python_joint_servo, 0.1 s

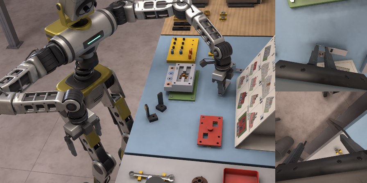R joints 119 74 -114 113 -81 90 -140, 382 -341 1029, 0 0 -100, 4 100 0, 110. L joints 95 36 -116 62 -75 72 32, 562 292 913, 0 0 -100, -15 99 0, 18. Torso joints 436. Base. Camera 1203 -818 2017, -56 52 -65, 75 65 -12
right.servo_j([2.081, 1.284, -1.996, 1.975, -1.417, 1.577, -2.442])
right.gripper.move(0.110)
left.servo_j([1.665, 0.622, -2.026, 1.085, -1.309, 1.262, 0.554])
left.gripper.move(0.018)
torso.move(0.436)
base.move(0.000, 0.000, 0.000)

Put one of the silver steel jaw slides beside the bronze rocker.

right.servo_j([2.082, 1.286, -1.996, 1.977, -1.417, 1.577, -2.443])
left.servo_j([1.688, 0.629, -2.022, 1.098, -1.307, 1.283, 0.559])
left.gripper.move(0.000)
